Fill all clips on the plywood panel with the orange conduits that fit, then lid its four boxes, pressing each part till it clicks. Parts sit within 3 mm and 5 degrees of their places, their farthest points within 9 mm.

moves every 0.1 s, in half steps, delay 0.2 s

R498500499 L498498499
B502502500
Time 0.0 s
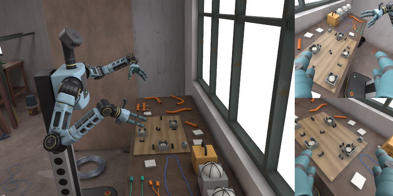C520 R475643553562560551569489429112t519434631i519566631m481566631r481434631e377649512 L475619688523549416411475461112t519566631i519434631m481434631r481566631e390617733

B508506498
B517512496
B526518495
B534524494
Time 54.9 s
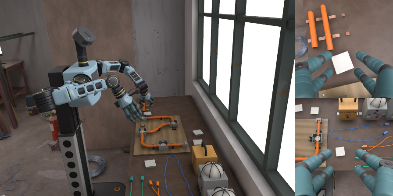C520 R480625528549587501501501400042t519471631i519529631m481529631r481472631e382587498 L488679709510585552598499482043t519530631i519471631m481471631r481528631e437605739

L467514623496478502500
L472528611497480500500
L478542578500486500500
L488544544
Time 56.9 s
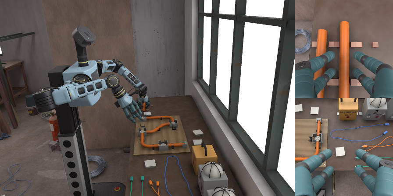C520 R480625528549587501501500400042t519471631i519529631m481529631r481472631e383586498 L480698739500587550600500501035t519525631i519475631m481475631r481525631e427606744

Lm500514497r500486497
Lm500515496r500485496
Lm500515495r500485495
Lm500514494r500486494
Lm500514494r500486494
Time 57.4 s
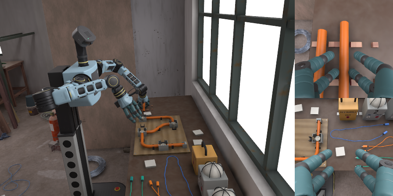C520 R480625528549587501501500400042t519471631i519529631m481529631r481472631e383586498 L480698739500587550600500501035t519525631i519475631m481485629r481515630e427606744

hold
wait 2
L498476499
L498448499
L499416502
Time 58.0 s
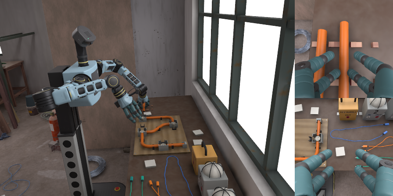C520 R480625528549587501501500400042t519471631i519529631m481529631r481472631e383586498 L480697739500587550600500501035t519525631i519475631m481486629r481514629e427606744

L497398500
L499404502
L498424499
L500456500
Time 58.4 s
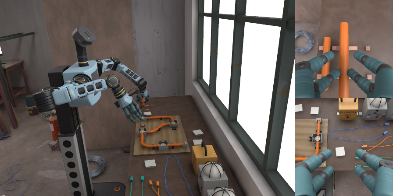C520 R480625528549587501501500400042t519471631i519529631m481529631r481472631e383586498 L480681739500587549600499501035t519525631i519475631m481486629r481514629e421601747

hold
hold
L497498500
hold
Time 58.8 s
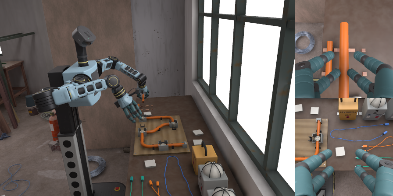C520 R480625528549587501501500400042t519471631i519529631m481529631r481472631e383586498 L481676739500587550600500501035t519525631i519475631m481486629r481514629e420600748

hold
B502494500
B505483500
B508470501
B510459501
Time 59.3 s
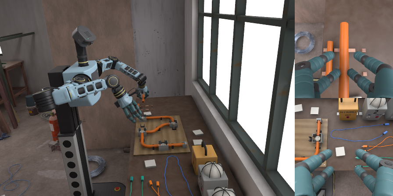C520 R480625527549587501501500400042t519471631i519529631m481529631r481472631e384586495 L481676738500587549600500501035t519525631i519475631m481486629r481514629e421600745

B513450501
B515444500
B516440501
B516438501
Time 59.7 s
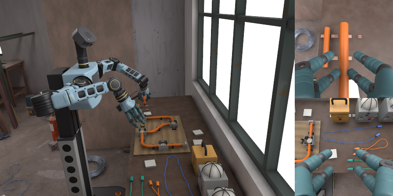C520 R485625508549587501501500400042t519471631i519529631m481529631r481472631e389586476 L485676719500587550600500501035t519525631i519475631m481486629r481514629e426600725

B516439501
B516442501
B514448501
B512457501
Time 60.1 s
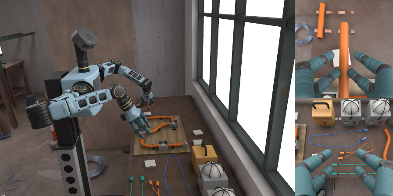C520 R493625482549587501501501400042t519471631i519529631m481529631r481472631e397586450 L492676693499587550600500501035t519525631i519475631m481486629r481514629e432600700

B509467500
B506478500
hold
hold
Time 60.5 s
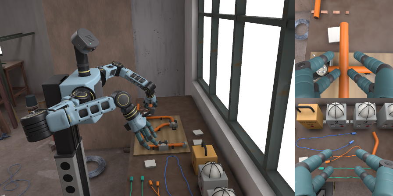C520 R498626465548587502502501400042t519471631i519529631m481529631r481472631e401586435 L497676676499587550600500502035t519525631i519475631m481486629r481514629e436600685

hold
hold
hold
hold
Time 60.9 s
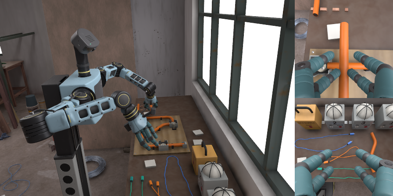C520 R498625466549587501502500400042t519471631i519529631m481529631r481472631e401586435 L497676676499587550600500502035t519525631i519475631m481486629r481514629e436600685

hold
hold
hold
hold
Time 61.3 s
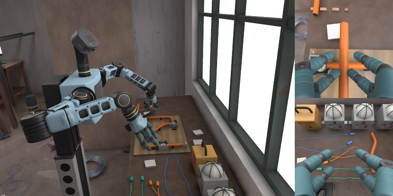C520 R498625464549587501502501400042t519471631i519529631m481529631r481472631e401586435 L497676675499587550600500502035t519525631i519475631m481486629r481514629e436600684

hold
hold
L488502483
L478508464
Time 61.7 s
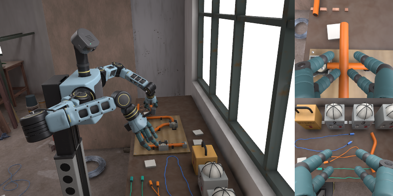C520 R498625465549587501502500400042t519471631i519529631m481529631r481472631e401586435 L497676676499587550600500502035t519525631i519475631m481486629r481514629e436600684

L464514440
L455518422502500501500
L449520410
L447522406503500500500
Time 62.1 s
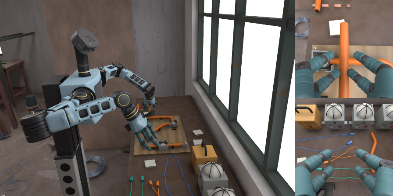C520 R498625465549587501502500400042t519471631i519529631m481529631r481472631e401586435 L493678669500587550600500501035t519525631i519475631m481486629r481514629e438601684

L447522406
L451520414502502501500
L461514430
L471512450
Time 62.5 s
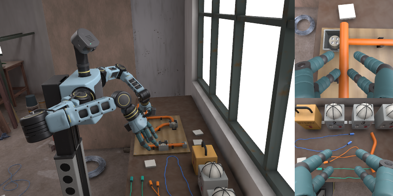C520 R498625465549587501502500400042t519471631i519529631m481529631r481472631e401586435 L485681653500586551600499501035t519525631i519475631m481486629r481514629e444605681

L481506472
hold
L495500496
hold
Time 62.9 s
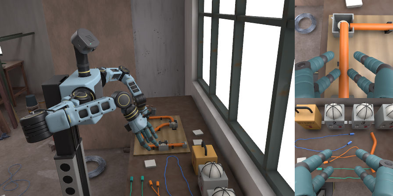C520 R498625465549587501502501400042t519471631i519529631m481529631r481472631e401586435 L480683644500586552600500500035t519525631i519475631m481486629r481514629e447608679

hold
L500512500
L500526500
L499536502501500498500e513510490
